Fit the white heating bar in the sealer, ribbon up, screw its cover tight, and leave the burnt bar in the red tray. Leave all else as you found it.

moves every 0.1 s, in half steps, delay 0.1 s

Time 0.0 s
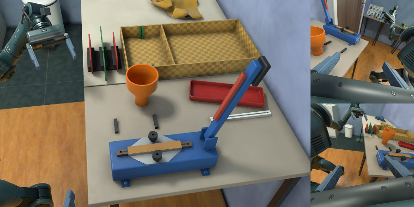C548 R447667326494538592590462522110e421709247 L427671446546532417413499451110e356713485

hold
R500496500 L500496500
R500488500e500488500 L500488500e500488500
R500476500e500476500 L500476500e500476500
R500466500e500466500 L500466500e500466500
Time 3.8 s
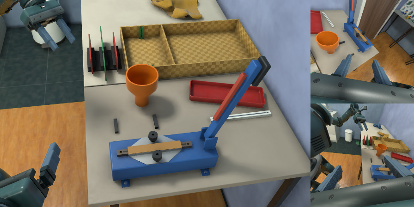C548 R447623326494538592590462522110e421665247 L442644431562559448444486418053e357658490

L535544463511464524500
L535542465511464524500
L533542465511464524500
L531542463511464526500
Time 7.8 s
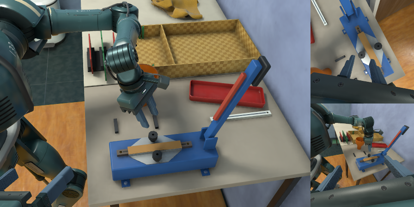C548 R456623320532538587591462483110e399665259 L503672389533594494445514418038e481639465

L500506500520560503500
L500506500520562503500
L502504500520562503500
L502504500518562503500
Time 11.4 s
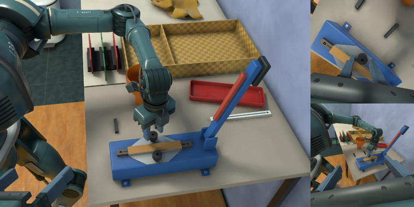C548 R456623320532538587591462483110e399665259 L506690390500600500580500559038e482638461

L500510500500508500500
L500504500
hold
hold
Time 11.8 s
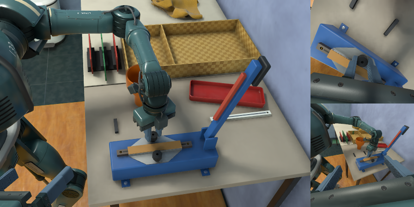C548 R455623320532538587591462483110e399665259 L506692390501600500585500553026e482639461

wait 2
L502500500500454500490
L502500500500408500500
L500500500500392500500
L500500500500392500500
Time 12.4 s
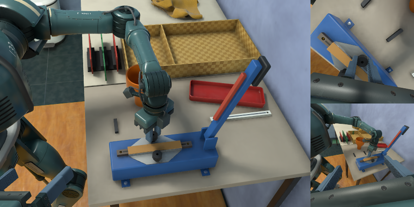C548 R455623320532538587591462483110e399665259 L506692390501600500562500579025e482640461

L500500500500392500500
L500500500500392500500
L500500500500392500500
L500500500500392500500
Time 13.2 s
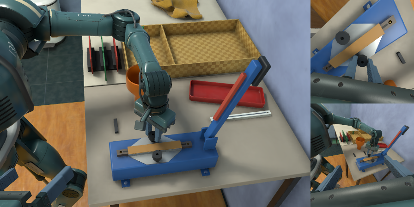C548 R455623320532538587591462483110e399665259 L506692390500600500417500555025e482643461

L502500498500392500500
L502500498500392498500
L502500498500392498500
L502500498500392498500
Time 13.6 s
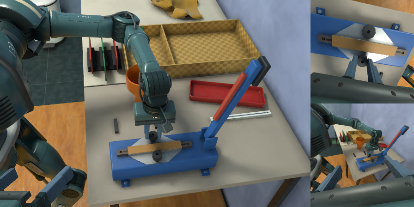C548 R455623320532538587591462483110e399665259 L506692390500600500403500477025e482645461

L502500498500392498500
L502500498500392498500
L504500498500392498500
L504500500500392498500
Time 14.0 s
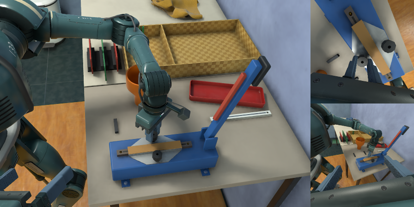C548 R455623320532538587591462483110e399665259 L506692390500600500451500413025e481647460

L504500500500392498500
L504500500500392498500
L504500500502392498500
L504500500502392500500e500502498
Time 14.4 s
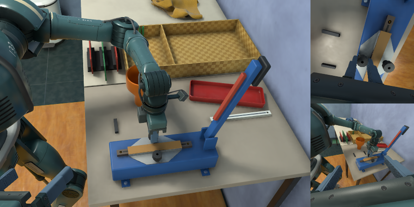C548 R455623320532538587591462483110e399665259 L506692390500600500530500405025e481649460

L504500500500392498500e504486500
L504500502502392498500
L502500502502392500500
L502500502502406500514
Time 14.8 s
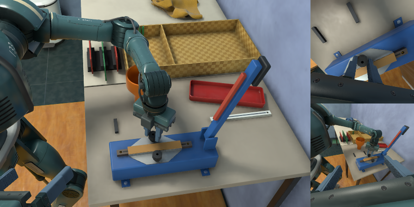C548 R455623320532538587591462483110e399665258 L506692390500600500590500457025e481649460

L502500502502482500500
L502500502502566500500
L500500500500602500500
L500500500500608500500
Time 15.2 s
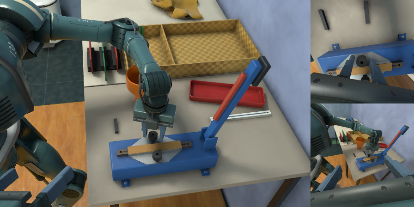C548 R456623320532538587591462483110e399665258 L506692390501600500596500471039e481649460

L500500500500610500500
L500500500500610500500
L500502500500608500500
L500500500500608500500
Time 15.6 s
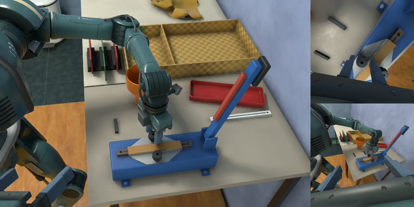C548 R456623320532538587591462483110e399665258 L506692390501600500543500410039e481647460

L500500500500608500500
L500500500502608500500
L500500500502610500500
L500500498500610500500
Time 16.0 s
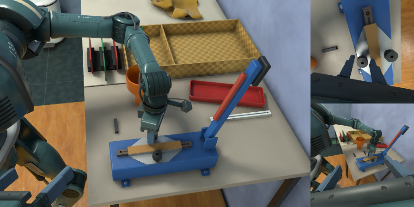C548 R456623320532538587591462483110e399665258 L506692390501600500463501407039e482644461

L500500500500608502500
L500500500500608502500
L500500500500608500500
L500500500500608500500
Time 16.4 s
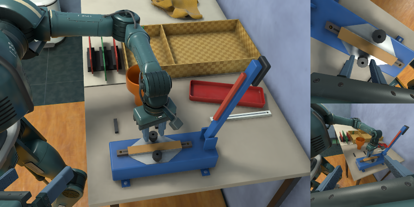C548 R456623320532538587591462483110e399665258 L506692390500600500406500465039e482643461

L500500500500608500500
L500500500500610500500
L500500500500610500500
L500500500500608500500
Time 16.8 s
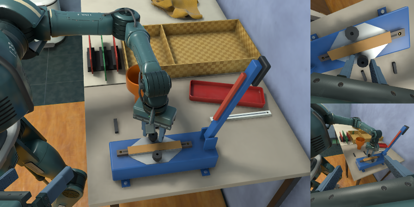C548 R456623320532538587591462483110e399665258 L506692390501600500411501546039e482641461

L500500500500608500500
L500500500502608502500
L500500500502608500500
L500500500500610500500
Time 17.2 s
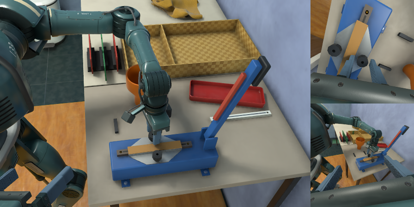C548 R456623320532538587591462483110e399665258 L506692390501600500474500596039e482640461

L500500500500610500500
L500500500500608500500
L500500500500608500500
L500500500502600500478
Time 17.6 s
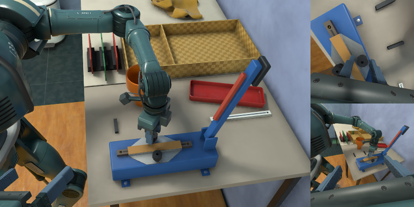C548 R456623320532538587591462483110e399665258 L506692390501600500554500584039e482639462

L500500500502562500500
L500500500500522500500
L500500500500504500500
hold
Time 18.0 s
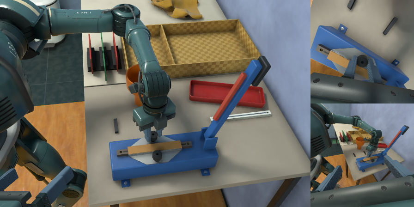C548 R455623320532538587591462483110e399665258 L506692390501600500587499549027e482638461

hold
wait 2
L500500500500454500500
L500500500500408500500
L500500500500392500500
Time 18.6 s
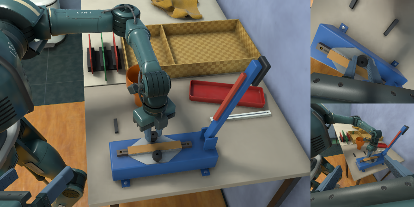C548 R456623320532538587591462483110e399665258 L506692390501600500579499561026e482638461

L500500500500392500500
L500500500500392500500
L500500500500392500500
L500500500500392498500
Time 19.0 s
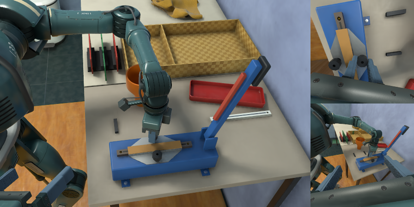C548 R456623320532538587591462483110e399665258 L506692390500600501509499600026e482639461

L500500500500392498500
L500500498500392498500e500498500
L500500498500390498500
L500500498500390498500
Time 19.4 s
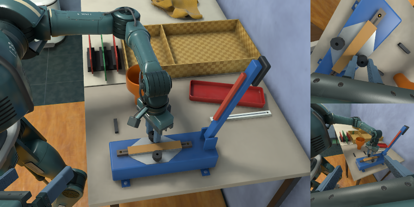C548 R456623320532538587591462483110e399665258 L506692390500600501433500574026e482640461

L500500498500392498500
L502500498500392498500
L502500498500392498500
L502500498500392498500
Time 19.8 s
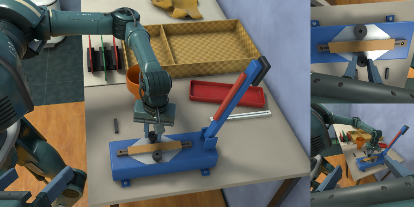C548 R455623320532538587591462483110e399665258 L506692390500600500400500500026e482641461

L502500498500392498500
L502500498502390498500
L502500498502390498500
L504500498502392498500
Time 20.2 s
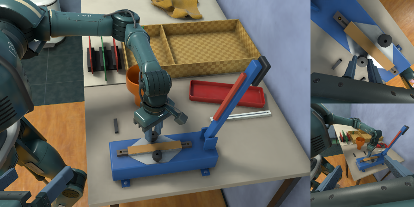C548 R455623320532538587591462483110e399665258 L506692390500600500432500426026e482643461

L504500498502392498500
L504500500502392498500
L504500500502392498500
L504500500502390500500
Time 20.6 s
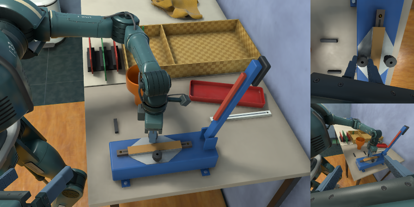C548 R455623320532538587591462483110e399665258 L506692390500600499508499400026e481645461

L504500500502390500500
L504500500502392500500
L504500502502392500500
L502500502502390500500
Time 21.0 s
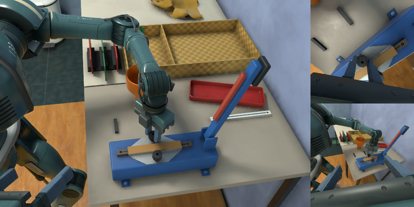C548 R455623320532538587591462483110e399665258 L506692390501600500579499439026e481647460

L502500502502406500513
L502500502502484500500
L502500502502564500500
L500500500500602502500
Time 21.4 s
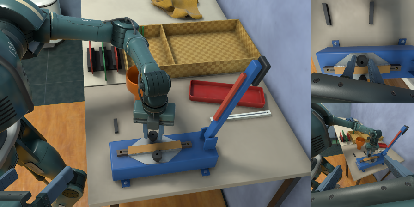C548 R456623320532538587591462483110e399665258 L506692390501600500599499487035e481649460

L500500500500608502500
L500500500500608500500
L500500500500610500500
L500500500500610500500
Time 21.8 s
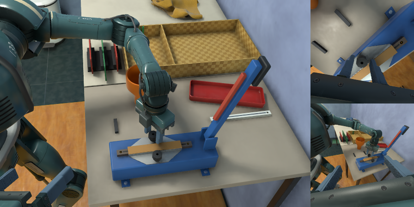C548 R456623320532538587591462483110e399665258 L506692390500600500560500420039e481646460

L500500500500608500500
L500500500500608500500
L500500500500608500500
L500500500500610500500
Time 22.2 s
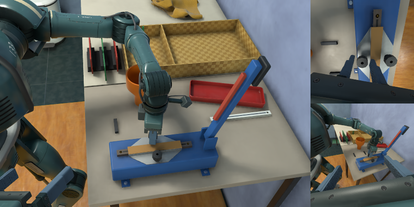C548 R456623320532538587591462483110e399665258 L506692390500600500482500402039e482644461

L500500500500610500500
L500500498500608500500
L500500498500608500500
L500500500500608500500
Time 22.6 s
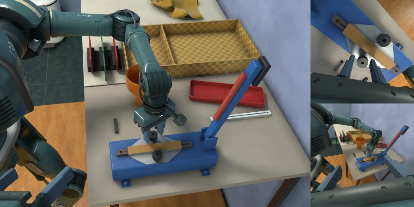C548 R456623320532538587591462483110e399665258 L506692390501600500415501447039e482643461

L500500500500608500500
L500500500500610500500
L500500500502610500500
L500500500502608500500
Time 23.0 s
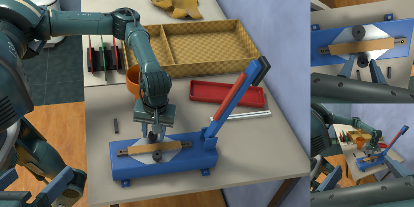C548 R456623320532538587591462483110e399665258 L506692390501600500404501528039e482641461

L500498500500608500500
L500498500500608502500
L500500500500608502500
L500502500500610500500
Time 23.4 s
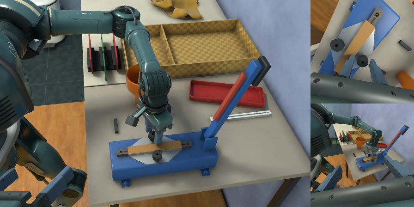C548 R456623320532538587591462483110e399665258 L506692390501600500455500589039e482639461

L500500500500610500500
L500500500500608500500
L500500500500608500500
L500500500502608500500
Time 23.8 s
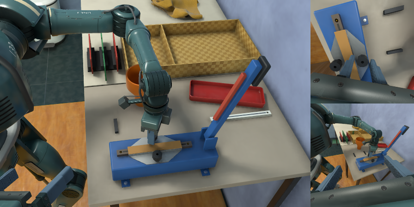C548 R456623320532538587591462483110e399665258 L506692390501600500536500593039e482639461

L500500500502602500478
L500500500500564500500
hold
L500500500500502500500
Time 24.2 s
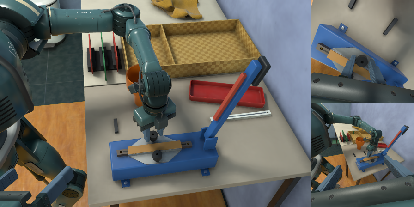C548 R456623320532538587591462483110e399665258 L506692390501600500587499549030e482638461

hold
hold
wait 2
L500500502500454500500
L500500502500408500500
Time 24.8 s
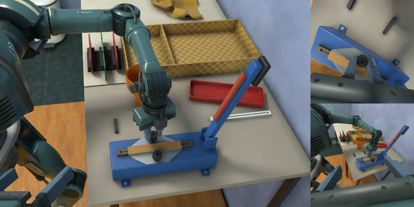C548 R455623320532538587591462483110e399665258 L506692390501600500585499553027e482638461

L500498502500392500500
L500498500500392500500
L500498500500392500500
L500498500500392500500
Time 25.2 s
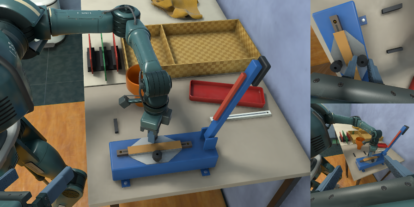C548 R456623320532538587591462483110e399665258 L506692390500600500520500598027e482639461

L500498500500392500500
L500498500500390498500
L500498498500390498500
L500498498500392498500
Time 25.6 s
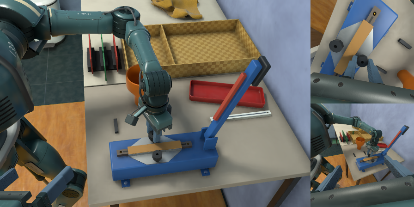C548 R456623320532538587591462483110e399665258 L506692390500600500441500581027e482640461

L500498498500392498500
L500496498500392498500
L500496498500392498500
L502496496500390498500e500500500
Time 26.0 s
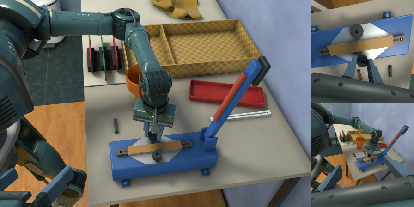C548 R456623320532538587591462483110e399665258 L506692390500600500401500511027e482642461

L502496496500390498500
L502496496500392498500
L502496498500392498500
L504496498500390498500
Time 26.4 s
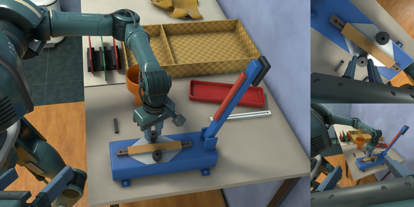C548 R455623320532538587591462483110e399665258 L506692390500600500425500434027e482643461

L504496498500390498500
L504496498500392498500
L504496498502392498500
L504494500502390498500
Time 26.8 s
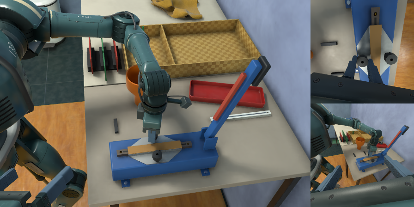C548 R455623320532538587591462483110e399665258 L505692390500600500498500400027e482644461

L504496500500390500500
L504500500500392498500
L502500500500392498500
L502500500500390498500
